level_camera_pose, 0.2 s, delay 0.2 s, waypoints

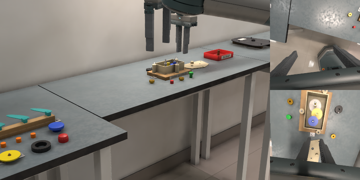R 215 399 1692, -1 100 1, -64 -1 77, 30. L 75 262 1217, 0 100 0, 44 0 90, 128. Camera 491, 0 33 94, 100 1 0
R554600673499600501436499577030 L519565554500600500544500590128

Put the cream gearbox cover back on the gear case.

R568609693500600501436499577030 L519566554500600500544500590128
